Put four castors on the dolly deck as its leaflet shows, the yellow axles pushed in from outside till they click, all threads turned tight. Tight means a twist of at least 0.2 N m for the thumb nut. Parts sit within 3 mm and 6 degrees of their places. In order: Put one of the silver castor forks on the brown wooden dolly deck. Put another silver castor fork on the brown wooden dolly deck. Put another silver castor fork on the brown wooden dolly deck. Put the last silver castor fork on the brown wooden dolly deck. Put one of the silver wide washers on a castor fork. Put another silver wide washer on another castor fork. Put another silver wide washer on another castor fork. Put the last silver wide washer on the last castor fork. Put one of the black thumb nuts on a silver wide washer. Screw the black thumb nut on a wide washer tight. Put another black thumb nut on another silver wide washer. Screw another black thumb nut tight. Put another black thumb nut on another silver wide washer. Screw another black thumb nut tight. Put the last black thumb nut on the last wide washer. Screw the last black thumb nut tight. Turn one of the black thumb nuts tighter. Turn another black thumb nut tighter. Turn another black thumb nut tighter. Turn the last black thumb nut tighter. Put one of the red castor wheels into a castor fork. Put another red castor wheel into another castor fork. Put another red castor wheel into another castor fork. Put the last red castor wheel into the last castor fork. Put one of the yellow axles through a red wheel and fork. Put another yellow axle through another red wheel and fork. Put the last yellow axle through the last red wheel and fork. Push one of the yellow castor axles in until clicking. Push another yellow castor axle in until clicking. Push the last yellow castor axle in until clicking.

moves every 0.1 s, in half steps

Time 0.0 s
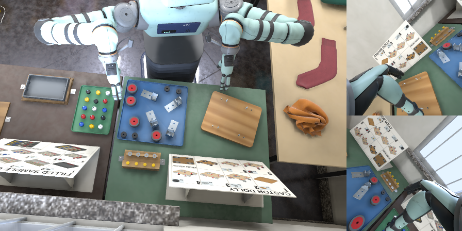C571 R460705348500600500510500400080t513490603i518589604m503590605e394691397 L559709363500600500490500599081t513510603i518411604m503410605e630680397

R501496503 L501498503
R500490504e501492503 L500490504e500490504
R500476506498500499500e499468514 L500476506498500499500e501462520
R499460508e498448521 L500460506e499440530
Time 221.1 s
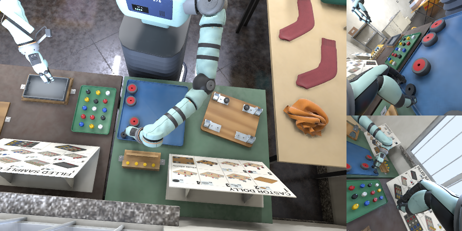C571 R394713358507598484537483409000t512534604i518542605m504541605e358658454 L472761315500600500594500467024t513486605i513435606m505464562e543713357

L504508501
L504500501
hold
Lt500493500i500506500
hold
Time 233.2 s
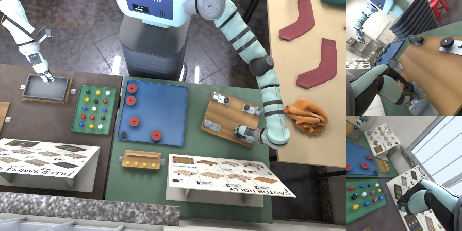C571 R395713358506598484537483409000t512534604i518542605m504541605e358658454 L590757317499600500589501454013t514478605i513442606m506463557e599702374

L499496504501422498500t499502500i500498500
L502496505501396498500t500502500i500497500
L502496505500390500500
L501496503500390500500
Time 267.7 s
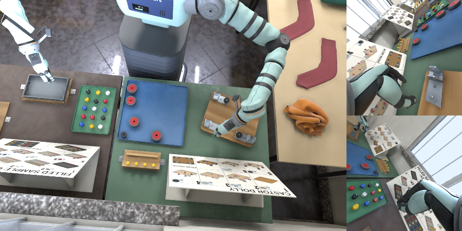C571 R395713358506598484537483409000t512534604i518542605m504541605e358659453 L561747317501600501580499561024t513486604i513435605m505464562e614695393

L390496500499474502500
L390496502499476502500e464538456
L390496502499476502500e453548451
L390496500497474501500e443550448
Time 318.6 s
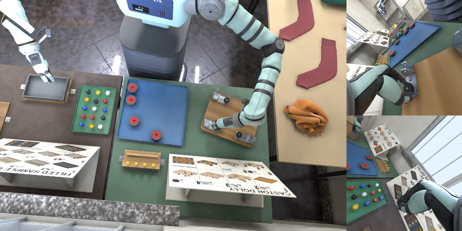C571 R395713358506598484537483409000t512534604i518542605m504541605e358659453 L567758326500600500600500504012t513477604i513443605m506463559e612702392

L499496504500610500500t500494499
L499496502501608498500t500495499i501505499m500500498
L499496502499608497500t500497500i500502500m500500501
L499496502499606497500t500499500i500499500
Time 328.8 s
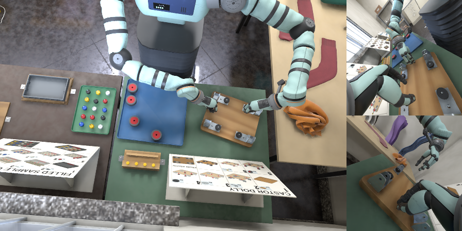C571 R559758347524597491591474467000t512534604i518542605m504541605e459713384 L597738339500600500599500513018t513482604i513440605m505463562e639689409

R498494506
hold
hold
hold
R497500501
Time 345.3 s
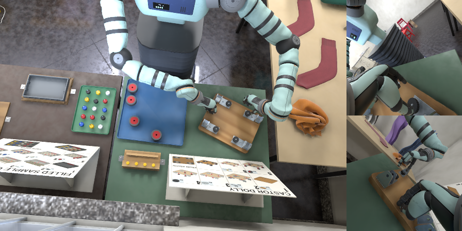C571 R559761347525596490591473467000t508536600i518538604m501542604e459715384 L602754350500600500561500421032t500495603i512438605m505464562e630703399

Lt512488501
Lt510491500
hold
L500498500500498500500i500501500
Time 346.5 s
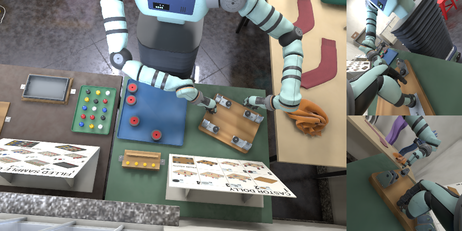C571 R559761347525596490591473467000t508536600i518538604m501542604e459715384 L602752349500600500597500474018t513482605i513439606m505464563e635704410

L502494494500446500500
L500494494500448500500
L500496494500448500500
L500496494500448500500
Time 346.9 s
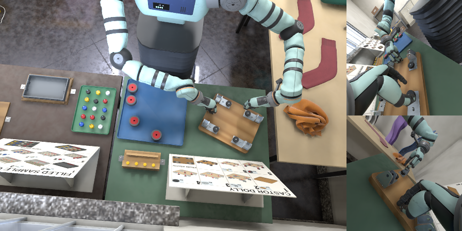C571 R559761347525596490591473467000t508536600i518538604m501542604e459715384 L603751347500600500599499515019t513482604i513439606m505464563e638704418

L500496494499448502500
L500498494497448501500e504508538
L500500494498450499500
L500500494500452500500
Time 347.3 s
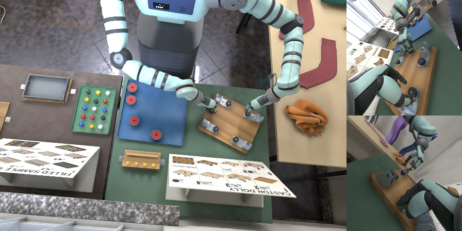C571 R559761347525596490591473467000t508536600i518538604m501542604e459715384 L603750346500600500585500552019t513482604i513439606m505464563e639704425

L500500496500458500500
L500502496500468500500
L500512489500484500500
L502518484500494500500
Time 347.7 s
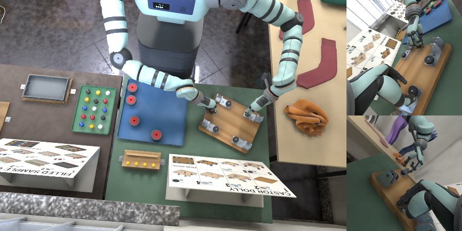C571 R559761347525596490591473467000t508536600i518538604m501542604e459715384 L603753344500600500573500568019t513482604i513439606m505464563e640704428

hold
L499502497
hold
hold
L486482508500504500500
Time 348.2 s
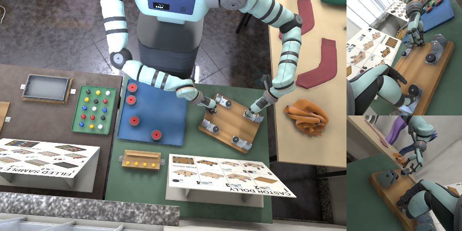C571 R559761347525596490591473467000t508536600i518538604m501542604e459715384 L603754343500600500573500568019t513482604i513439606m505464563e639705427

L469470518500508500500
L450478528500522500500
L434494536500534500500
L431506539500538500500
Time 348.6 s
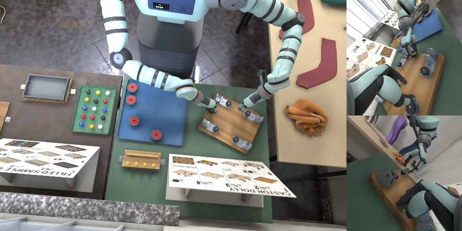C571 R559761347525596490591473467000t508536600i518538604m501542604e459715384 L593750348501600499583500556019t513482604i513439606m505464563e640703427

L434512536502538501500e491522490
L449516527501526503500
L467518519
L483510511500504500500
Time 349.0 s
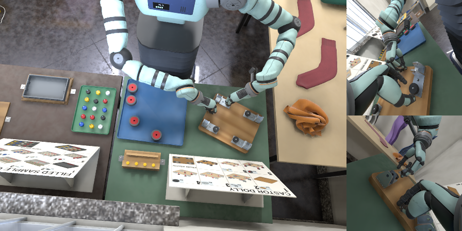C571 R559761347525596490591473467000t508536600i518538604m501542604e459715384 L582753355500600500592500540019t513482604i513439606m505464563e638707426

L495502502
hold
hold
L498508499t500499500i500501500
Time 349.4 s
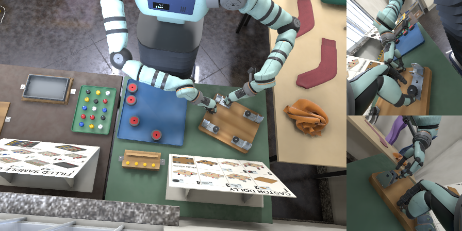C571 R559761347525596490591473467000t508536600i518538604m501542604e459715384 L581754355500600500592500539019t513482604i513439606m505464563e638708426

L499516497
L499516497
L500514500
hold
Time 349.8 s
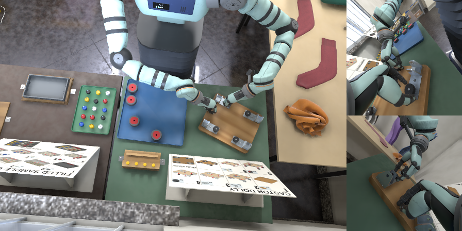C571 R559761347525596490591473467000t508536600i518538604m501542604e459715384 L581758355500600500592500539017t513482604i513440606m505464563e637710426

hold
Lt500497500i500504500
Lt500495500i500506500
Lt500495500i500506500
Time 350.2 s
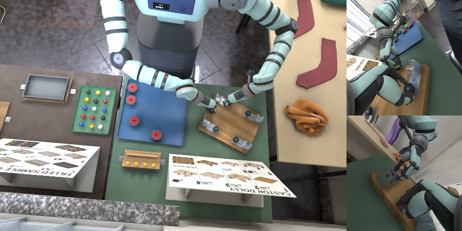C571 R559761347525596490591473467000t508536600i518538604m501542604e459715384 L581758355500600500592500539014t513480605i513443606m505464563e637710426

Lt500497499i500504499
Lt502481494i503519493m500500498
Lt504467485i506532483m500500497
Lt505461479i508537477
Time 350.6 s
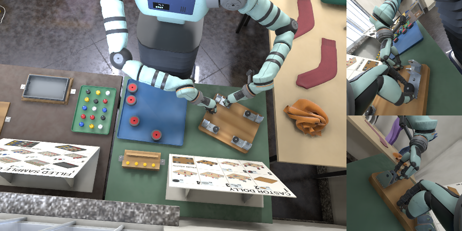C571 R559761347525596490591473467000t508536600i518538604m501542604e459715384 L581758355500600500592500539010t514477604i513446605m505464560e637710426

Lm500500497
L498498499500508500500t504461479i508537477m500500497
L498498499500546500500
L500498500500586500500t503463481i507535480m500500497e485500434
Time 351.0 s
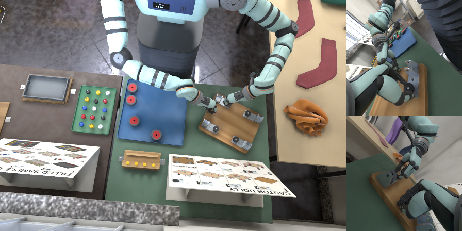C571 R559761348525596490591473467000t508536600i518538604m501542604e459715384 L581758355500600499599500516010t514477604i513446605m505464557e636710422

L498498499502604501500t503466484i507533483
L498498499500610500500t502469486i506530485m500500497
L500498500500610500500t501471488i505528487
L500498500501610498500t499479492i504522491
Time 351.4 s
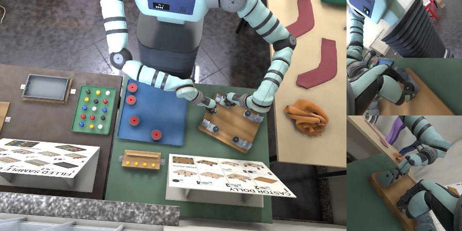C571 R559761347525596490591473467000t508536600i518538604m501542604e459715384 L581758355500600499578500438010t516477604i513445605m505464554e631708404

L500498500501610498500t499492498i501508498m500500501
L500498500501594498500t499501500i500501500
L500498500501516498500t499502500i500499500e490504487
L500498500500434500500t498502500i500499500
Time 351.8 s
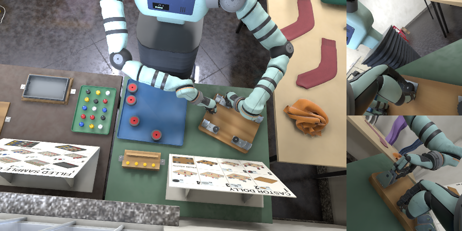C571 R559761347526596490591473468000t508536600i518538604m501542604e459715384 L581758355500600500553500415013t516479604i512443606m505464555e625707394

L502498501500398500500t499502500i500499500
L502498501500392500500t499505500i500496500m500500501
L500498500500390500500t499504500m500499503e532512583
L500498500499390502500t498502500m500500505
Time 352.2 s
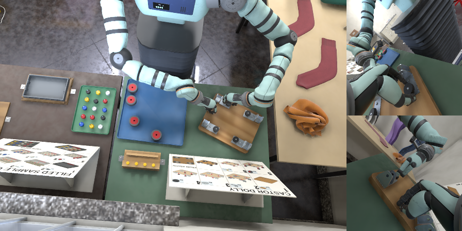C571 R559761347525596490591473467000t508536600i518538604m501542604e459715384 L581758355501600500598499481019t514483604i512439606m505463557e633709410

L500498500499390502500i501500500m500500505
L501498498497398501500t499499500i500501500m500500502e518502576
L500496500497438501500m500500502
L498496499499478502500
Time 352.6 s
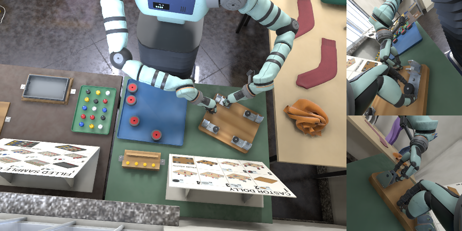C571 R559761348525596490591473467000t508536600i518538604m501542604e459715384 L581758355500600500592500538018t513482604i513440606m505464561e637709425

hold
Lt500498500i500504500m500500501
Lt499496500i500506500
Li500506500
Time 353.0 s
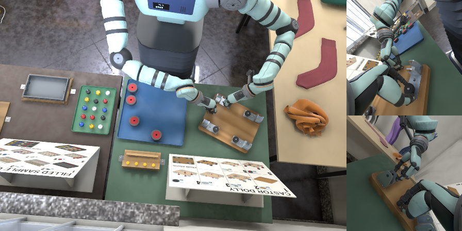C571 R559761348525596490591473467000t508536600i518538604m501542604e459715384 L581758355500600500592500539014t513480604i512444606m506464562e637709425

Lt500501500
Lt502485496i503516495m500500499
Lt504470488i506529486m500500497
Lt505460479i508537476
Lt505461480i508536477m500500497
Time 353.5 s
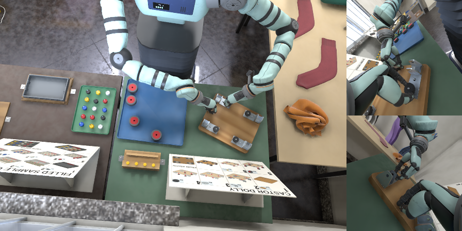C571 R559761347525596490591473467000t508536600i518538604m501542604e459715384 L581758354500600500592500539010t512477604i513447605m506464559e637709425

Rm500499502 L499498502500508500500t506461480i508537477m500500497
L499498504500546500500i508536477
L499498504500588500500t506464482i508535480m500500497e486500437
L499498504500606500500t504467485i507532483
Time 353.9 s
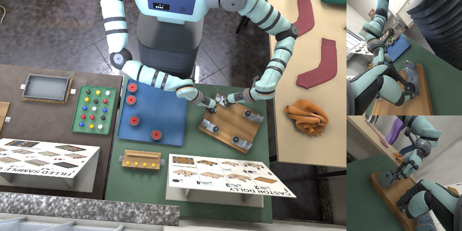C571 R559761347525596490591473467000t508536600i518537604m502542604e459715384 L581758354500600500600500496010t516477604i513446605m506463556e635709418

L499498504500610500500t501471487i506529485m500500497
Rm500500502 L501498503501610498500t498474490i505527488
L500498500501610498500t496482494i504520492
L500498500501608498500t496494499i501507498m500500501
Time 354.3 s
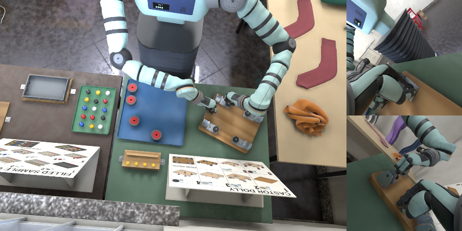C571 R559761348525596490591473468000t508536600i518538604m501542604e459715384 L581758355500600499564500423007t522474603i514446605m506463554e629707400

L499498497500600500500t497502501i499500500
L498498495500562500500t496504501i499498500
L496498494501522498500t495506501i500499500
Li500499500
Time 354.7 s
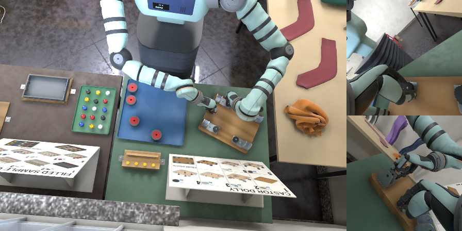C571 R559761347525596490591473468000t508536600i518538604m501542604e459715384 L581758355500600500530500405013t519478604i513442606m506463555e624705391

Lt498505500i500498500m500500501
Lt497504500i500497499m500500504
Lt496502500m500500505
L499498502500470500500t496500500i500499499m500500505e506512517
